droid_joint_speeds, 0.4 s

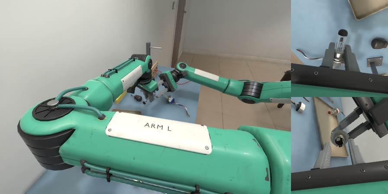R joints 55 -5 -50 59 108 -69 46, 606 240 938, -33 91 -25, 38 37 85, 36. L joints 94 59 -99 105 96 -72 -25, 588 290 927, 9 -22 -97, 94 35 1, 20. Torso joints 593. Camera 102 514 1353, 73 -30 -62, -39 -92 -1

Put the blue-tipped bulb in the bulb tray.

[0.06, 0.15, 0.09, 0.12, 0.05, -0.12, 0.10, 0.67, -0.02, 0.24, -0.02, 0.16, -0.20, 0.08, 0.63, 1.00, 0.002]
